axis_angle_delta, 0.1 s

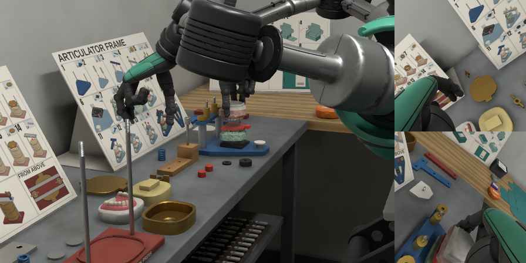R 486 -262 108, 1 -1 -100, 0 -100 1, 60, tips 15 12 124, 23 91 128, 6 84 125, -10 43 56, -22 42 51. L 524 114 174, 0 0 -100, -100 1 0, 73, tips 15 -3 125, 24 -91 126, 6 -91 125, -10 -40 66, -22 -39 60. Base. Camera -30 1198 479, 37 -89 -27, -92 -38 -1

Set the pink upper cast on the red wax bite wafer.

right position: -0.1 0.0 -0.3; rotation: 0.00 0.03 1.00 0.5; gripper: 4.5; thumb: 0.0 2.0 -0.3; index: 0.0 0.0 -0.1; middle: 0.0 -1.5 -0.3; ring: 0.0 0.0 0.0; little: 0.1 -0.1 0.1
left position: 0.0 0.0 0.0; gripper: 7.3; thumb: 0.0 0.0 0.0; index: 0.0 0.0 0.0; middle: 0.0 -0.1 0.0; ring: 0.0 0.0 0.0; little: 0.0 0.0 0.0
base: 0.0 0.0 0.0
